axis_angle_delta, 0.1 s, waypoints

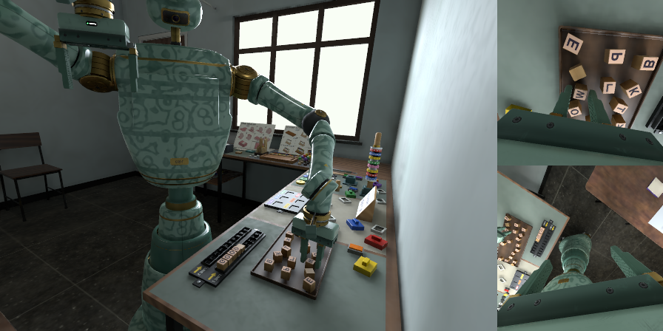R 385 -147 469, 0 0 -100, 0 -100 0, 110. L 468 341 32, -1 0 -100, -79 -61 1, 31. Base. Camera 965 6 437, -93 27 -24, 27 96 4

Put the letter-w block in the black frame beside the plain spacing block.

right position: 0.0 0.0 0.0; rotation: 0.12 -0.96 0.25 0.2
left position: 0.0 0.0 -0.4; rotation: 0.33 -0.30 -0.89 0.6
base: 0.0 0.0 0.0
